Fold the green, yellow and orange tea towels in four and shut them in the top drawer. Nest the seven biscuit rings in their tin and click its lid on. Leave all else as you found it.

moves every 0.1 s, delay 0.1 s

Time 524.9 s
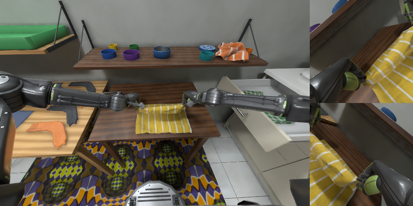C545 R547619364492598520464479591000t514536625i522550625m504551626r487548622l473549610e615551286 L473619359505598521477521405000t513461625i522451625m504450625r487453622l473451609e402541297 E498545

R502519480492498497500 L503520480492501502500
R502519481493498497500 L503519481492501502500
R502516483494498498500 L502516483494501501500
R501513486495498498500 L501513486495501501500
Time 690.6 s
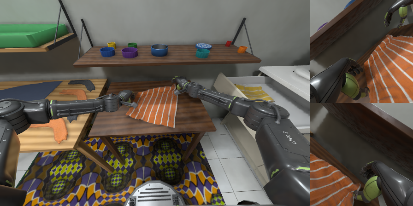C545 R536615409480581555473441576050t515514625i521579625m504579625r488580621l472582609e593572302 L461620373507593537483538409050t515486624i521421625m504421625r487420622l472418609e393560291 E498545

R497500481496502499500t500505499 L498499497498504501500t500495500m500501500
R496502472494502498500t500501500i500499500m500499500 L496500497497507502500t500499500i500501500m500499500
R495505465491503498500t500507499i500496500m500498500 L496502497496509502500t500493500i500504500m500502500
R494506460489503498500t500499500i500499500m501500500 L495503498495510502500t500501500i500501500m500501500
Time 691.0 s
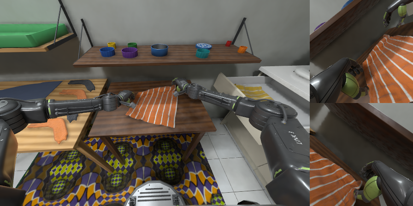C545 R535616403483584551474446580046t515517624i521578625m504578625r488578621l472580609e596569300 L461620372507594534477534409046t515483624i521422625m504421625r487422622l472420609e392558290 E498545

R493506456489503497500t500499500e511484495 L495503497494511503500
R493506456489504497500m500501500e510485495 L495502497494511503500
R493505457489504497500i500501500e505488498 L495502497494511502500
R493506456488504497500e505491498 L494503497494510502500e508478505
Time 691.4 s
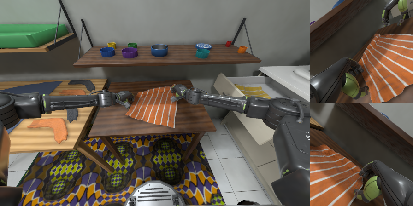C545 R532619384488592539477460589045t515517624i521577625m504577625r488578621l472580609e602563298 L459622371508597524461525411045t515483624i521423625m504423625r487422622l472420609e393551291 E498545

R493505458489503497500e503492498 L495502497495510502500e511479506
R495505465491502498500 L497503496496509502500e514481508
R496503474493502498500 L498500498497506502500e515479507
R497503479494502499500 L498501497497505502500e515482507
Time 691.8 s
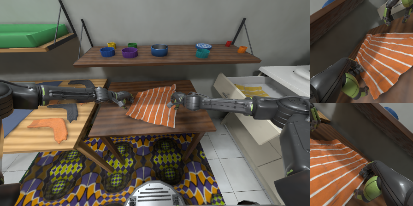C545 R530622367494597525480475595046t515517624i521577625m504578625r488578621l472580609e604560297 L457624370508599515448517416046t515483624i521423625m504423625r487422622l472420609e397542293 E498545

R496502479494502499500 L498501498497505501500
R496503474493502498500 L497501499497506502500
R494504469492502498500 L497501498497507502500
R494504471493502498500 L495503496496507502500
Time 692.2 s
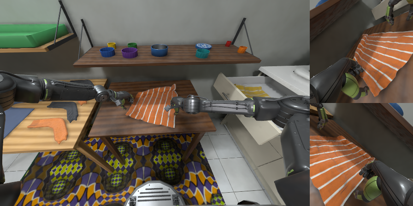C545 R529624357496599516483484597046t515517624i521577625m504578625r488578621l472580609e604560297 L455625369506599510441512420046t515483624i521423625m504423625r487422622l472420609e399539294 E498545

R496503477494502498500 L496502497497506502500
R498501486 L499500498498504501500
hold
hold
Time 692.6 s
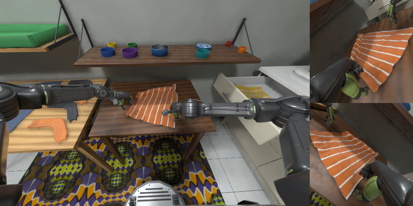C545 R527626347499600507485493599046t515517624i521577625m504578625r488578621l472580609e604560297 L454626368504600505434507425046t515483624i521423625m504423625r487422622l472420609e396547293 E498545

hold
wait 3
L501498499
hold
L501499498
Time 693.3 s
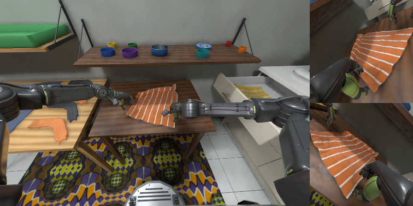C545 R527626347499600507485493599046t515517624i521577625m504578625r488578621l472580609e603560297 L454626368504600505434507425046t515483624i521423625m504423625r487422622l472420609e396547293 E498545

hold
hold
R500508501498501500500e497499503 L503508502499500501500
R499517503497501500500 L505517504
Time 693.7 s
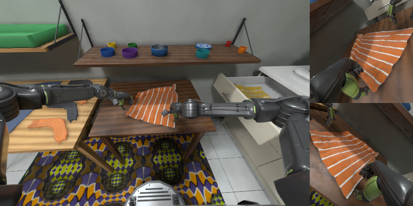C545 R527626347499600507485493599046t515517624i521577625m504578625r488578621l472580609e603560297 L454626368504600505434507425046t515483624i521423625m504423625r487422622l472420609e396547293 E498545

R498521505497500500500 L506521505498500502500
R498521505497500499500 L506521505498500502500
R498521504497500499500 L506520504498501502500e514514510
R498519503497500500500 L505518504498500502500
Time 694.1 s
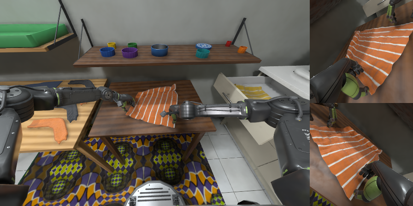C545 R526635349500600502486498599046t515517624i521577625m504578625r488578621l472580609e600563299 L457635370502600502434503425046t515483624i521423625m504423625r487422622l472420609e401552297 E498545

R499511501 L503511502
R500503500
hold
hold
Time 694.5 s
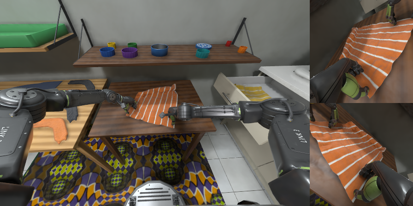C545 R526640349500600499486501599046t515517624i521577625m504578625r488578621l472580609e598565300 L458640371500600500434500425046t515483624i521423625m504423625r487422622l472420609e404555299 E498545

hold
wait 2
R501500500
hold
hold
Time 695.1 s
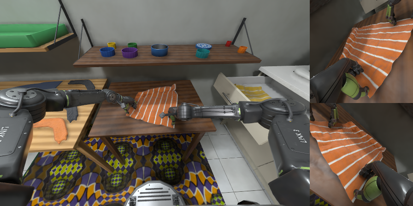C545 R526640350500600500486500599046t515517624i521577625m504578625r488578621l472580609e598566300 L458640372500600500434500425046t515483624i521423625m504423625r487422622l472420609e404555299 E498545

hold
L500499499
R500501499 L500501499
R500502499 L501502499
R500503499 L501502499
R500502499 L500502499
